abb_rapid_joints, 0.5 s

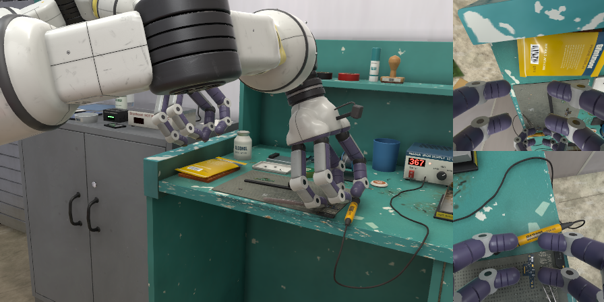R joints 109 34 -107 79 -98 94 20, 882 -454 17, 16 -39 -91, -92 -38 0, 28, tips 29 -27 211, 29 26 211, -29 26 210, -29 -26 210. L joints 120 15 -104 94 -67 56 98, 693 -130 111, 17 -41 -90, 92 38 0, 54, tips 29 40 217, 29 -39 217, -29 -40 217, -29 40 217. Torso joints 367. Camera 240 -1140 354, 45 86 -24, 89 -46 2
T_ROB_R: MoveAbsJ [109.4,34.2,-107.5,79.2,-98.1,93.8,19.8], vmax, fine, tool0;
T_ROB_R: g_MoveTo 27.5;
T_ROB_R: Set_thumb [29.5,-27.0,210.7];
T_ROB_R: Set_index [29.5,26.1,210.8];
T_ROB_R: Set_middle [-29.5,26.5,210.4];
T_ROB_R: Set_ring [-29.5,-26.1,210.4];
T_ROB_L: MoveAbsJ [120.5,14.6,-104.4,94.3,-66.8,56.2,98.2], vmax, fine, tool0;
T_ROB_L: g_MoveTo 53.7;
T_ROB_L: Set_thumb [29.5,39.9,217.3];
T_ROB_L: Set_index [29.5,-39.4,216.9];
T_ROB_L: Set_middle [-29.5,-39.6,217.0];
T_ROB_L: Set_ring [-29.5,39.8,217.2];
Set_torso [367.3];

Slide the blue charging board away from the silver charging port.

T_ROB_R: MoveAbsJ [111.9,33.6,-106.1,78.1,-96.7,96.8,18.2], vmax, fine, tool0;
T_ROB_R: g_MoveTo 28.3;
T_ROB_R: Set_thumb [29.5,-27.0,211.1];
T_ROB_R: Set_index [29.5,26.5,210.4];
T_ROB_R: Set_middle [-29.5,27.6,210.4];
T_ROB_R: Set_ring [-29.5,-27.2,210.3];
T_ROB_L: g_MoveTo 54.0;
T_ROB_L: Set_thumb [29.5,39.9,217.4];
T_ROB_L: Set_index [29.5,-39.8,217.1];
T_ROB_L: Set_middle [-29.5,-39.9,217.2];
T_ROB_L: Set_ring [-29.5,40.1,217.3];
